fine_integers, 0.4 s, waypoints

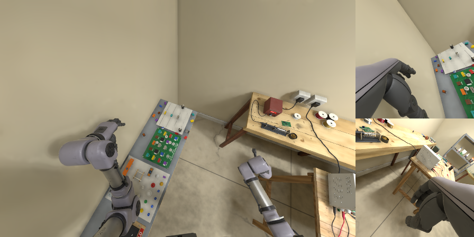R 213 -516 96, 1 1 -100, -33 -94 -2, 31, tips 15 24 125, 23 70 126, 5 70 125, -11 40 66, -27 38 60. L 427 264 373, 7 6 -100, -99 15 -5, 96, tips 15 12 123, 26 -105 124, 5 -106 125, -16 -106 122, -40 -102 103. Base. Head -6 64. Camera 221 -6 930, 43 -4 -90, -10 -100 0
21333,-51550,9586,-30820,5195,-142,3063,1529,2413,12450,2253,6998,12559,500,6955,12509,-1131,4015,6607,-2703,3755,5968,42715,26417,37297,-19873,23155,75,9600,1498,1224,12300,2592,-10544,12443,500,-10621,12530,-1612,-10633,12169,-3971,-10194,10320,0,0,0,-994,11220

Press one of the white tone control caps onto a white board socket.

27692,-53315,8494,-31047,3289,-173,3068,1525,2430,12419,2219,7007,12560,500,6935,12511,-1133,4014,6616,-2697,3824,5933,42740,26413,37310,-19876,23158,69,9600,1500,1195,12310,2592,-10540,12445,500,-10616,12531,-1612,-10632,12169,-3996,-10200,10267,5,-10,1,-990,11220
